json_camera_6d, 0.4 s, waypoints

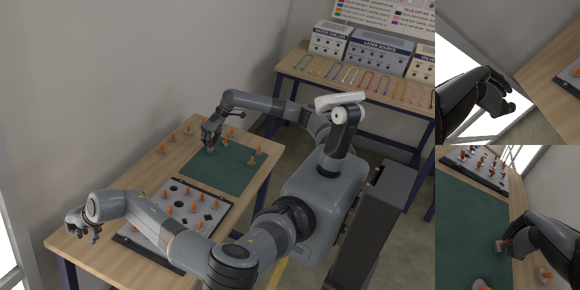R -28 -8 1727, -9 81 58, -77 32 -56, 4, tips 17 37 123, 25 59 124, 6 56 124, -13 40 63. L -357 248 1068, -11 81 58, 82 40 -41, 23, tips 17 -27 124, 25 -66 125, 6 -66 124, -13 -40 66. Base. Camera 1043, 10 -81 -58
{"right": {"position": [-0.028, -0.008, 1.727], "rotation": [0.636, 0.501, -0.588, -0.766, 0.316, -0.559], "gripper": 0.004, "thumb": [0.017, 0.037, 0.123], "index": [0.025, 0.059, 0.124], "middle": [0.006, 0.056, 0.124], "ring": [-0.013, 0.040, 0.063]}, "left": {"position": [-0.357, 0.248, 1.068], "rotation": [0.559, -0.431, 0.708, 0.822, 0.397, -0.408], "gripper": 0.023, "thumb": [0.017, -0.027, 0.124], "index": [0.025, -0.066, 0.125], "middle": [0.006, -0.066, 0.124], "ring": [-0.013, -0.040, 0.066]}, "base": [0.000, 0.000, 0.000]}

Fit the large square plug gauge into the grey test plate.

{"right": {"position": [-0.023, -0.034, 1.665], "rotation": [0.681, 0.482, -0.551, -0.726, 0.345, -0.595], "gripper": 0.000, "thumb": [0.018, 0.045, 0.120], "index": [0.025, 0.053, 0.123], "middle": [0.006, 0.052, 0.123], "ring": [-0.013, 0.041, 0.058]}, "left": {"position": [-0.357, 0.248, 1.068], "rotation": [0.559, -0.431, 0.708, 0.822, 0.397, -0.408], "gripper": 0.023, "thumb": [0.017, -0.027, 0.124], "index": [0.025, -0.066, 0.125], "middle": [0.006, -0.066, 0.124], "ring": [-0.013, -0.041, 0.066]}, "base": [0.000, 0.000, 0.000]}
